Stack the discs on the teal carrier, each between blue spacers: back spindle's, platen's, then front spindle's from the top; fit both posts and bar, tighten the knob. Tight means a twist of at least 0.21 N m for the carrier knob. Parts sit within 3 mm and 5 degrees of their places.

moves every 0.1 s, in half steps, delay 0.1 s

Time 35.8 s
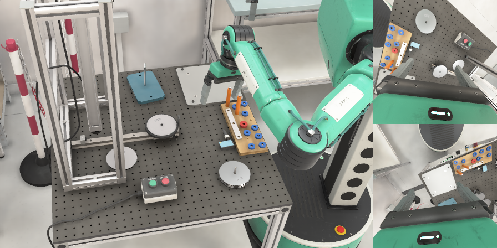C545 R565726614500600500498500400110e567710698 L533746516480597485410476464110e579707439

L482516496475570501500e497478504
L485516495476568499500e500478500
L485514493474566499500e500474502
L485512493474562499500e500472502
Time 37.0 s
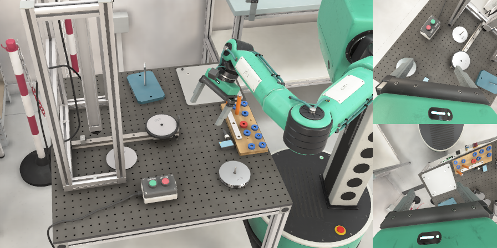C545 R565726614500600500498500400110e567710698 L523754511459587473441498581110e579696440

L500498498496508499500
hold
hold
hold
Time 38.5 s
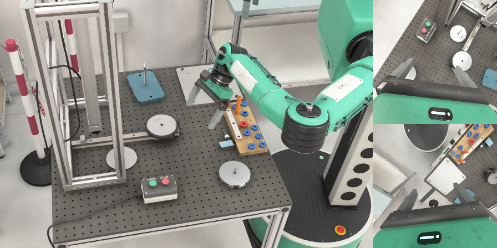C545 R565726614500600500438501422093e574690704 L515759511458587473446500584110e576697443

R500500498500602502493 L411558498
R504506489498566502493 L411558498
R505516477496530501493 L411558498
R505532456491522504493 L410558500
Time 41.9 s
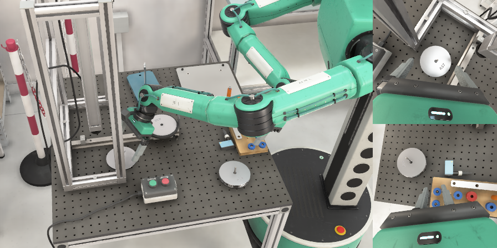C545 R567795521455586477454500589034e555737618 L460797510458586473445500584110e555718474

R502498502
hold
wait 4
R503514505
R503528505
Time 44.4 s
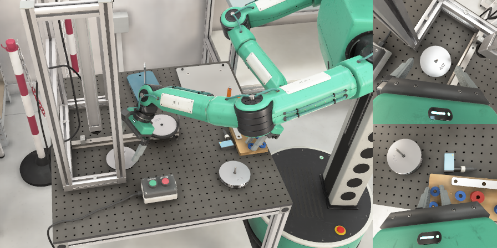C545 R567804522455586477454500589025e556741619 L459797510458586473445500584110e555718474

R482450517500502500493 L483510494500502502500
R465436531500504500500 L479514494
R443440549500506500500 L481512494
R428454563500506500500 L486506497
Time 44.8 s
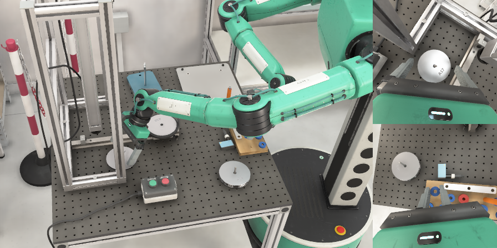C545 R559792529455586478456500590025e552734627 L455800508457586473446500584110e554721477

R421462567500508500500e485464581
R421464567500508502500e490464578
R421466567500508502500e494466576
R420468569500508500500
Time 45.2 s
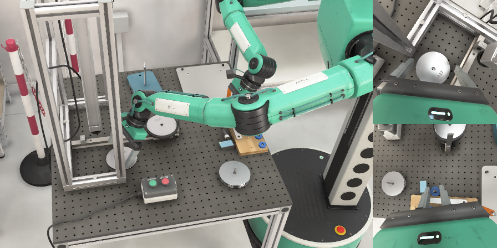C545 R541784543453586480462500592025e549726644 L454801508457586473446500584110e554722478

R418466569500508500500 L502498500
R418466569502508500500
R419466567500508500500
R421466567500508502500e510472561
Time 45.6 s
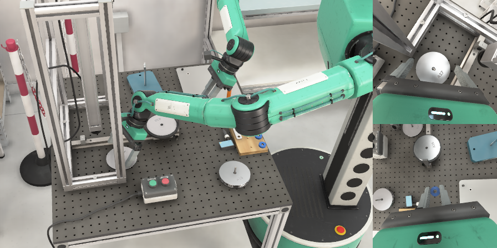C545 R523777558453587484467500594025e551720659 L454801508457586473446500584110e554722478

R418466569500508502500e510472551
R420466569500508500500e511474547
R421466567500508500500
R419466567500508500500
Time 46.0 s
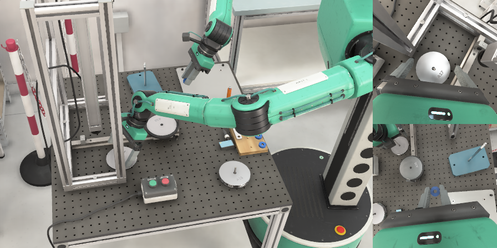C545 R504770573452587486473500596025e553714670 L454801508457586473446500584110e554722478

R418472569500508502500
R418478569500506502500
R418492569500506500500
R419506567
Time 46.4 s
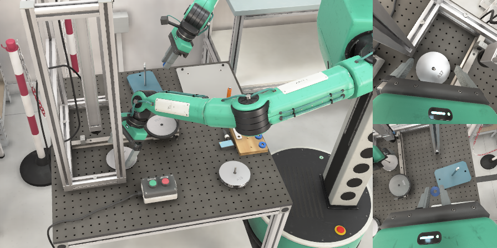C545 R485766588451587489478500598025e555712677 L454801508457586473446500584110e554722478

R426524560500502502500
R436532552500502502500e502516500
R456528536e499508496
R475518521e497508493
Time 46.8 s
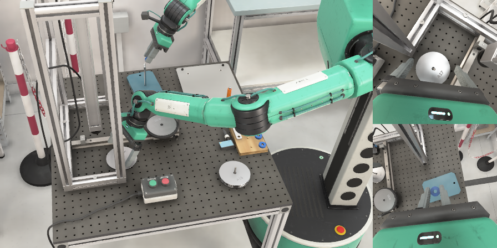C545 R471772600451587489479500598025e556715678 L454801508457586473446500584110e554722478

Re497508493
R500500502
hold
hold
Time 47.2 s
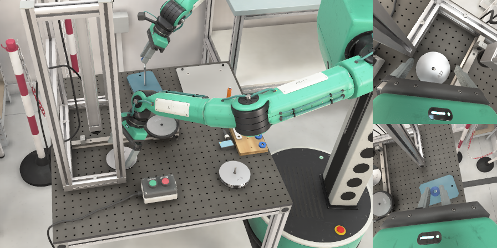C545 R470774601451586490479500598025e556715678 L454801508457586473446500584110e554722478

hold
hold
R504496499
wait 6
R502502500 L502506500500502500500
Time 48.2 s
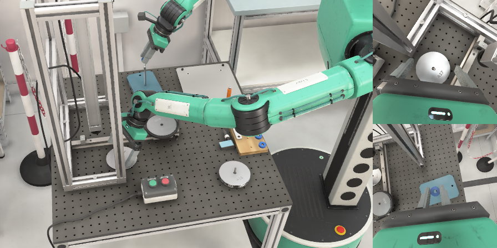C545 R470773601451586490479500598025e556715678 L454801508457586473446500584110e554722478

R502508502 L502516500
R501512504 L504520501
R501514506502500500500 L504516501
R501516504 L502510500
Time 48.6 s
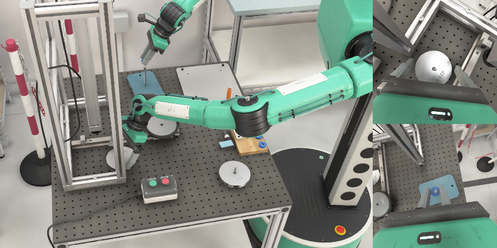C545 R469777602451586490479499598025e556717678 L454805508457586473447500585110e554724479

R502522500 L502506500
R502538498
R502554498 L502500500
R502562500 L502500500
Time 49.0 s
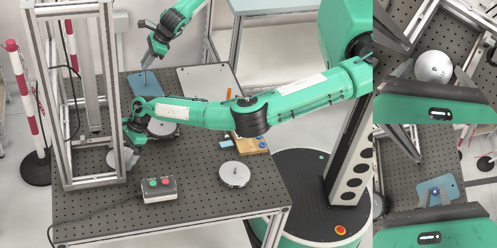C545 R470785602451586491479499598025e556721677 L454806508457586473447500585110e554725479

R500564500
R502564500
R502560500
R502546500
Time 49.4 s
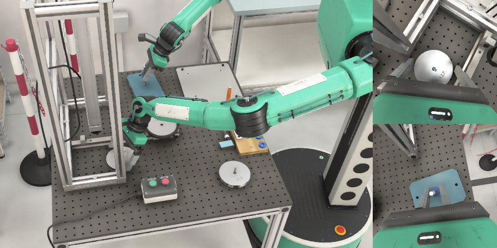C545 R469799602451587490479499598025e557729674 L454806508457586473447500585110e554725479

R502532500
R502518500
R502512500
R502504500
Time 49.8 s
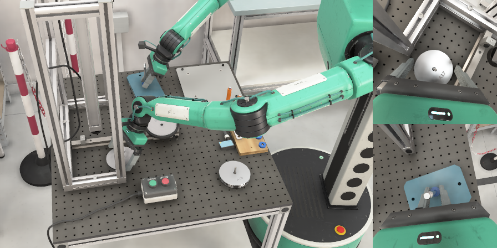C545 R469805602451586490479499598025e557732673 L454806508457586473447500585110e554725479

hold
hold
R502500500500502500515 L502498500500500500493
R502500500500502500509
L504498501500500500497
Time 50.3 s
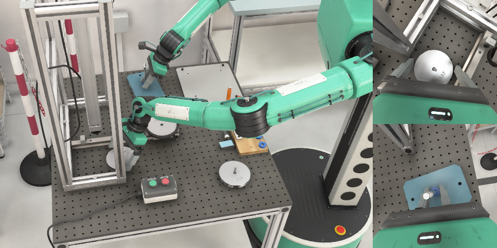C545 R469805601451586491480499598040e557732673 L454806508457586473447500585104e554725479

hold
hold
hold
R508488502 L502486500500500500493
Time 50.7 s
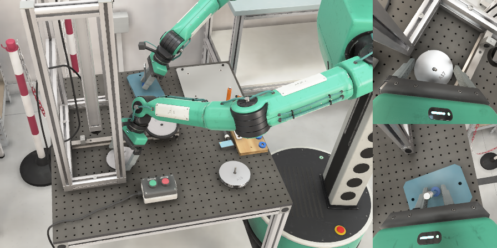C545 R469805601451586491480499598033e557732673 L454806508457586473447500585104e554725479

R516474503 L502474500
R529452506e505474526 L502454502500500500493e498476500
R545438509e509466537 L504442503e499468496
R563434513e516468548 L504448501
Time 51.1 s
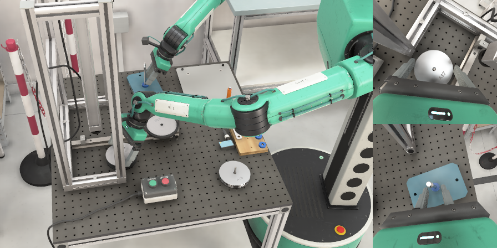C545 R475796603450586491480499598034e558727679 L454798508457586473447500585104e554720477

R579438514e520472551 L504464501
R590448511500498500500e522476550 L505476503
R596458502e522482543 L511484506
R602476491500496498500e518496530 L523486515
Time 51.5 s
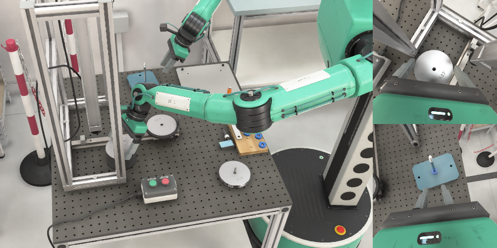C545 R494785604450586490479499598034e564721691 L455793509457586473447500585104e554717475

R605490479500494498500e512500519 L532482525500502500500
R604500473500494500500 L529470549500510500500
R604504471500494500500 L523460574500518500500
R604506471500494498500 L517460593500526500500
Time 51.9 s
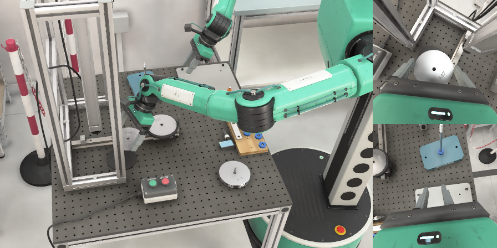C545 R516784599451586488475499597034e566722695 L460787519455586476453500588104e554713474

R602506470500494498500e496514491 L511466602500530500500e486486540
R603506468500494500500e493514484 L511470606500530500500e482486545
R603504468500494500500e492520480 L511470604500530500500e483490543
R604504471500494500500e489522473 L511472604500532500500e486492548
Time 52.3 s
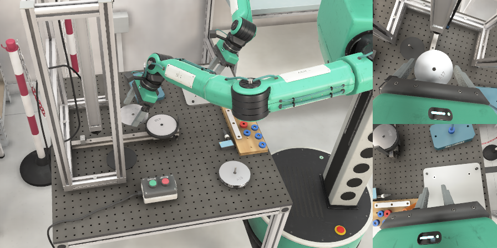C545 R539785592451586485470500596034e565726692 L463780542451586487475501597104e551710482

R602506470500494500500 L511472604500532500500
R601508468500494498500 L513470605502530500500
R595516465500494498500 L513470605502530500500
R570532459500494500500e486542442 L511470602500530500500
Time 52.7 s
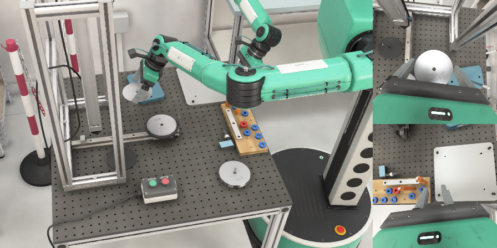C545 R561787585452586483466500594034e562734683 L465774566450586499498500600104e548708493

R542546458e489542445 L511470602500530500500
R520542465e494532460 L513470605500530500500
R504528478e498518479 L513476603500530500500
R500512492e501508494 L513492597502528502500
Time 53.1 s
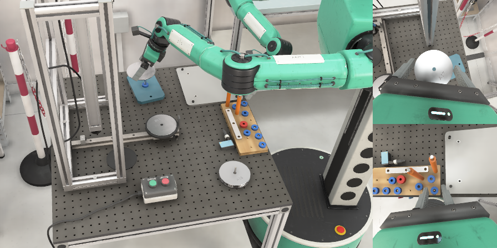C545 R566796578453586482465500594034e560741673 L467769589451587510522501598104e546707507

L512510582502524502500
L509518555500518500500
R502498498 L506516530500510500500
L504508511e501506515
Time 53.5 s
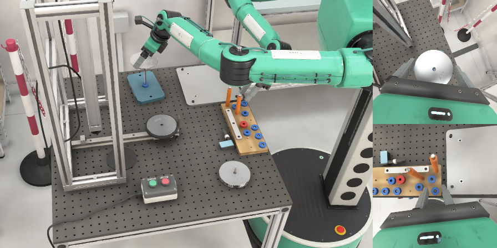C545 R566796578453586482465500594034e560742673 L469772602453587517535501594104e546710516

Le500500508
hold
hold
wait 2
L503498496
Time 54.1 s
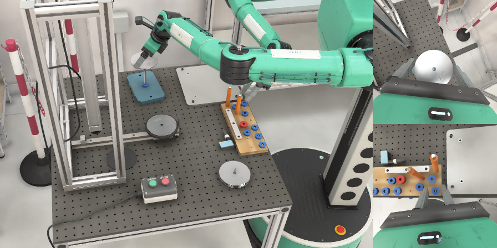C545 R566796578453586482465500594034e561741673 L469772603453586517535501594104e546710516

R500500498
L503498496
hold
R502498498
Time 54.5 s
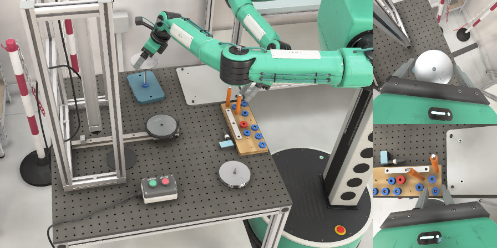C545 R566797577453586482465500594034e561741673 L469772602453586517535501594104e546710516

hold
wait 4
R502512498 L504504499
R503524496 L504514499502500500500
R503528496 L502524498
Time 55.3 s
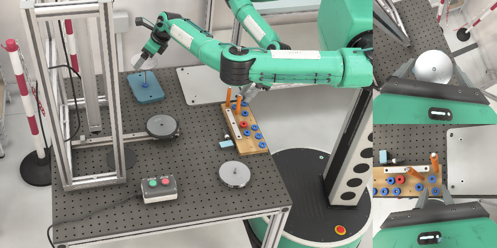C545 R566799577453586482465500594034e561743673 L469774602453586517535500594104e546711516

R502526498502500500500 L502530498
R502520498 L502548500
R502512498 L502564498
R500506500 L502572498e504540519
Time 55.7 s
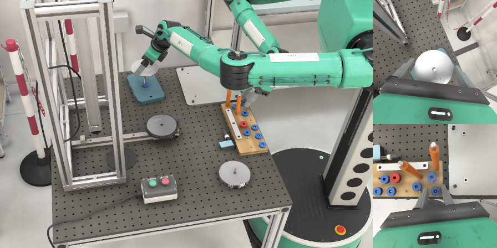C545 R566804577453586483464499593034e562746673 L469785602453586518535500594104e547718517

R500502500 L503570496
L502558498
R502498498 L502544498
L502528498
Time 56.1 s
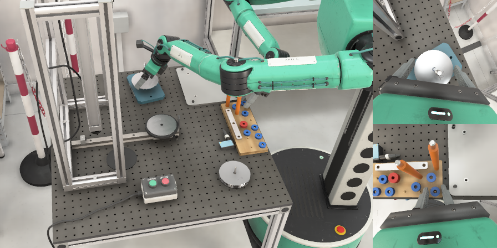C545 R566805577453586483465499593034e562746673 L469799602453586518535500594104e548725520

L502514498
hold
L502500498
hold
hold
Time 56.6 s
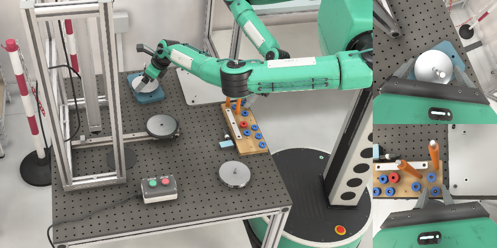C545 R566805577453586483464499593034e562746673 L469801602452586518535500594104e548726520

R502500498500500500493 L502500498500500500514
hold
L502498498
R502498500500500500495
hold
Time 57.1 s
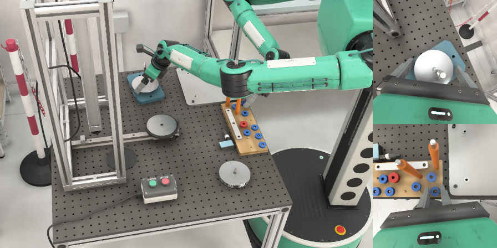C545 R566805577453586483464499593025e562746673 L469801602453586518535500594110e548726520

hold
R500498498
hold
hold
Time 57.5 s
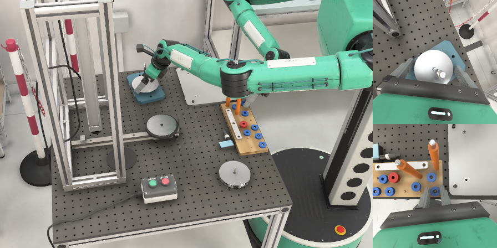C545 R566805577453587483465499593025e562746673 L469801602453586518535500594110e548726520

hold
R502486500500500500492 L509486496
R504470503 L517472489
R507450518e494466519 L525456468
R505436534e497452536 L531446447
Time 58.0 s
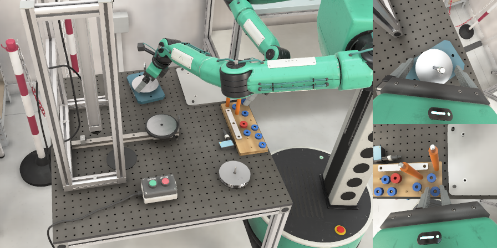C545 R566800578453587483464499593025e561743675 L471797601452586518535500594110e547722514

R472436537e502444549 L534442427
R438446534500504500500e507444555 L532448413
R414454531500506500500e510444551 L529460402500498498500
R404460527500506502500e511450545 L528472395500494498500
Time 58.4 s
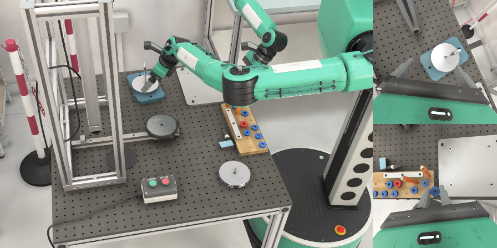C545 R557787586453587483466500594025e562730686 L477786584452586518535500594110e549714492

R405464525500506502500e509454535 L526482393500494498500
R405464525500506500500 L525488391500494498500
R405464525500504500500 L525490391498492500500e534484413
R405464525500504502500 L524494393498492500500e537488420
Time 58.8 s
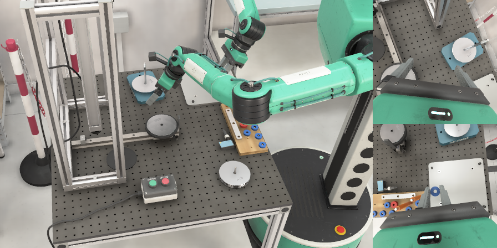C545 R535780592452587486470500596025e564721692 L483782560451586516530500595110e556710471

R404464527500506502500 L522510403500494500500e537502430
R404464527500506500500 L519526416500496498500e535510442
R405464525500506500500 L516528444e521510466
R405464525500506502500 L508520469500498500500
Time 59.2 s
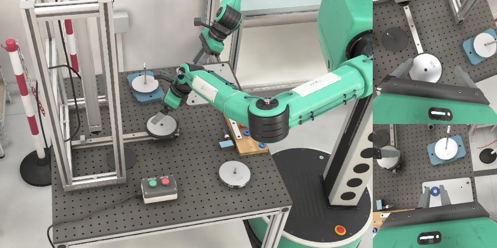C545 R513772598451587488474499597025e564715694 L487786540451586513526500597110e563711458

R403468525500506502500 L505510487
R401476522e484484476
R401490514500504502500
R401506504
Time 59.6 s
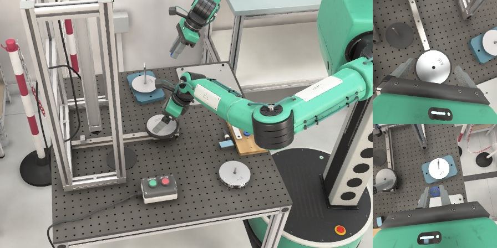C545 R488767603451586490478499598025e561713689 L487788538451586513525500597110e564711457

R409524495
R422532492
R449528491
R473518494500502502500
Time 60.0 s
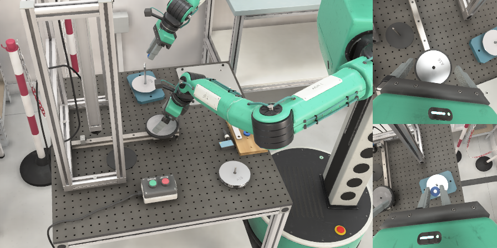C545 R472772602451586490479499598025e557716680 L487788538451586513525500597110e564711457

R491508496
hold
hold
hold
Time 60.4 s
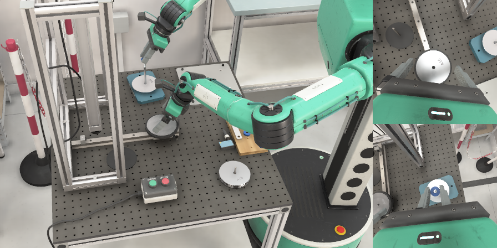C545 R469774601450586490480499598025e556717678 L487788538451586513525500597110e564711457

hold
hold
R504498503 L501498504
hold
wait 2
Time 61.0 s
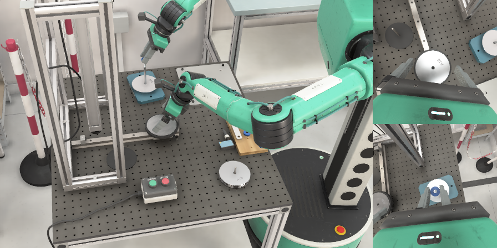C545 R470774602450586490480499598025e556717678 L487788538451586513525500597110e564711457

hold
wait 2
R502506500502500498500 L502506500
R502514502 L500516498498500502500
R502524500 L498520498
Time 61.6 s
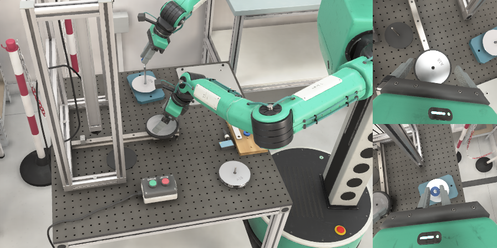C545 R470776602451587491480498598025e556718678 L487790538451586512525501597110e564712457

R502530500 L500516500
R502546500 L502512500
R502562500e499526487 L502508498
R502572502
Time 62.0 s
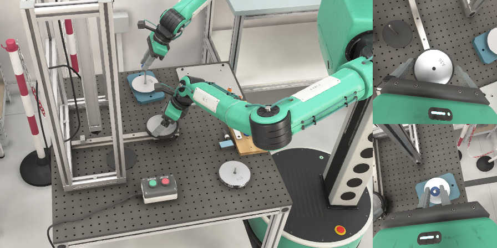C545 R470787602451587491479498598025e556722676 L487793538451586512525501597110e563714458

R502568502 L502500500
R502558502 L502498500
R502544502
R502528502
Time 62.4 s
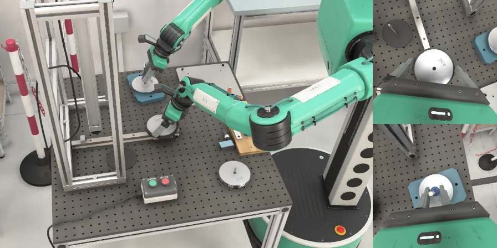C545 R470800602451587491479498598025e557729674 L487793538450586512525501597110e563714458

R502516502
hold
hold
hold
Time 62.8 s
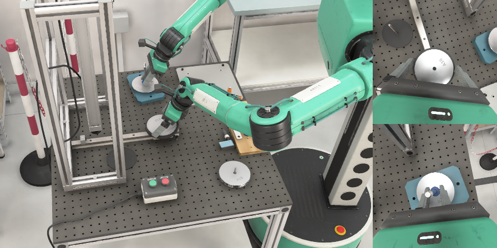C545 R470802602451587491479498598025e557730674 L487793538451586512525501597110e563714458

R502498502500500500515 L502498500500498500493
R502498502500500500509
R502498500 L502498502500500500497
hold
L502498500500500500497
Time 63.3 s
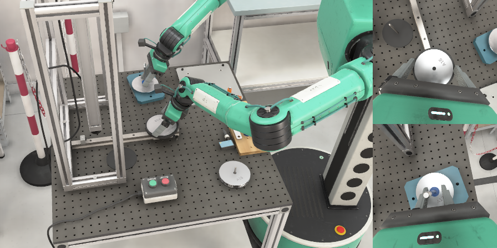C545 R469802602451587491479498598034e557730674 L487793538451586512525501597104e563714458

hold
hold
R510486502 L502496500500500500493
R518470504 L502494500
R530448504 L502490500500500500493
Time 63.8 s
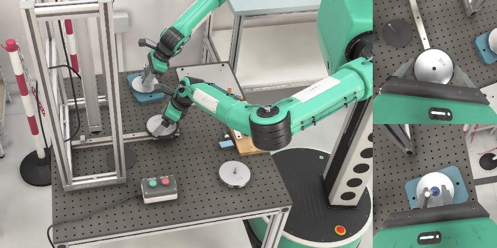C545 R471800602451587491479498598034e557729676 L487793538451586512525501597104e563714458

R543432501500498500500 L502488502
R557430481500496500500 L504486503
R570442459500492498500 L504484503
R579466443500490498500e495484495 L500476508
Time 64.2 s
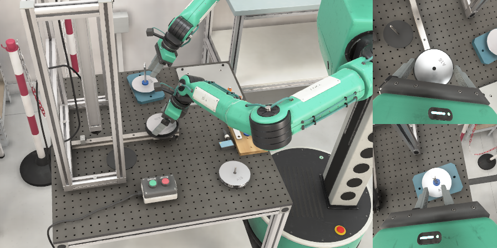C545 R481787599451586490477499597034e559723682 L487791538451586512525501597104e563713458

R587488436500490500500e494496489 L497470516500502500500
R592500433500488500500e492506480 L496466522
R593502434500488500500e491510476 L494464527
R592500433500488500500e490512471 L492466537500502502500
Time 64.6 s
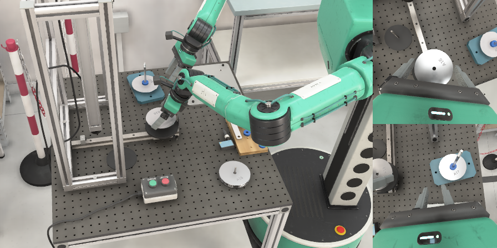C545 R500784585452587486469498595034e557723679 L486785542451586512525501597104e561709460

R591500435500488498500e488512467 L490472547
R592500433500488498500e487514463 L487474554500502500500
R591500435500488500500e487514456 L486474558
R591502435500488500500e485512452 L485476560500504500500
